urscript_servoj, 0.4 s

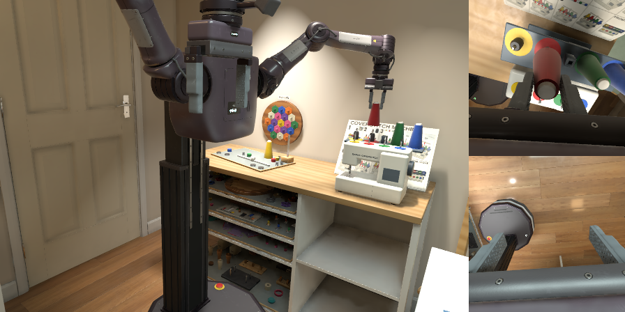R joints -2 143 5 96 -84 53 103, 399 -433 1201, 0 0 -100, 0 -100 0, 110. L joints -27 137 -17 57 -69 62 -3, 402 667 1123, 0 0 -100, 98 22 0, 34. Torso joints 716. Base. Camera 732 -854 1251, -56 79 -25, 81 59 3
servoj([-0.0308, 2.5016, 0.0899, 1.6793, -1.4618, 0.9272, 1.7949]) # right
rq_move(0) # right
servoj([-0.4779, 2.3875, -0.3050, 0.9912, -1.2021, 1.0820, -0.0553]) # left
rq_move(176) # left
set_torso([0.716])
set_base([0.000, 0.000, 0.0000])

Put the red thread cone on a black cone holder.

servoj([-0.4726, 2.3683, -0.2824, 1.0111, -1.1952, 1.0459, -0.0346]) # left
rq_move(182) # left
set_base([0.000, 0.000, -0.0004])
